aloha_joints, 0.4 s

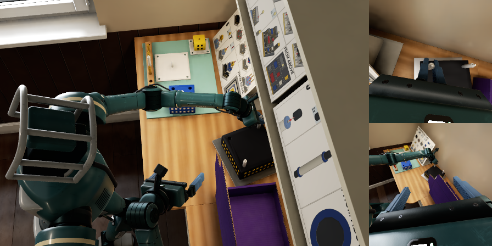R joints 84 38 -31 128 -90 89 9, 364 -61 516, 46 69 -56, 89 -32 33, 110. L joints 51 28 -35 65 -150 65 23, 696 314 144, 62 7 -78, 10 -99 0, 12. Torso joints 410. Base. Camera 357 -547 1623, 2 51 -86, 100 -7 -1
[0.892, 0.497, -0.618, 1.142, -2.616, 1.133, 0.409, 0.11, 1.462, 0.656, -0.541, 2.238, -1.567, 1.553, 0.149, 1.00, 0.410, 0.000, 0.000, 0.000]

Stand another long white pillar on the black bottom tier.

[0.861, 0.485, -0.647, 1.083, -2.618, 1.042, 0.415, 0.07, 1.461, 0.656, -0.540, 2.238, -1.566, 1.553, 0.149, 1.00, 0.410, 0.000, 0.000, 0.000]
